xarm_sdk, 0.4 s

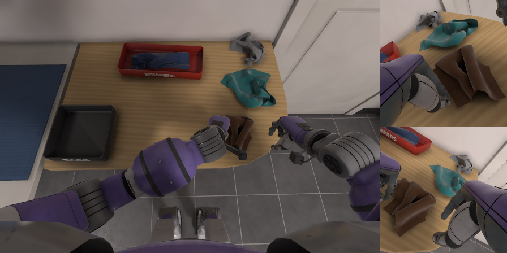R 282 -254 107, -2 14 -99, 100 2 -1, 16, tips 15 25 125, 15 68 125, 6 43 74, -10 40 66. L 316 -110 36, -4 -13 -99, -97 25 1, 0, tips 14 -41 124, 17 -52 126, 7 -44 69, -10 -41 61. Base. Head 0 66. Camera 89 0 639, 41 0 -91, 0 -100 0
right.set_servo_cartesian([282.5, -253.6, 106.6, -179.2, -8.1, 91.0])
right.set_gripper_position(139)
right.move_thumb(14.8, 25.1, 124.7)
right.move_index(15.2, 68.4, 125.3)
right.move_middle(6.3, 43.3, 74.4)
right.move_ring(-9.9, 40.2, 66.3)
left.set_servo_cartesian([316.4, -109.6, 35.7, 179.6, -8.1, -104.3])
left.set_gripper_position(0)
left.move_thumb(14.0, -41.2, 124.3)
left.move_index(17.1, -52.2, 125.8)
left.move_middle(6.6, -43.7, 68.6)
left.move_ring(-9.8, -40.9, 60.7)
base.move(0.0, 0.0, 0.0)
head.move(0.0, 66.0)

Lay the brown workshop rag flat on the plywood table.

right.set_servo_cartesian([282.5, -253.4, 106.6, -179.2, -8.2, 91.0])
right.move_thumb(15.0, 25.6, 125.0)
right.move_index(15.3, 68.3, 125.0)
right.move_middle(6.3, 43.3, 74.8)
right.move_ring(-9.9, 40.2, 66.7)
left.set_servo_cartesian([314.4, -126.6, 19.9, 179.8, -8.0, -105.9])
left.move_thumb(15.0, -45.2, 122.3)
left.move_index(17.7, -47.9, 124.5)
left.move_middle(6.5, -43.7, 69.1)
left.move_ring(-9.8, -40.9, 61.4)
base.move(0.0, 0.1, 0.0)
head.move(0.0, 65.9)
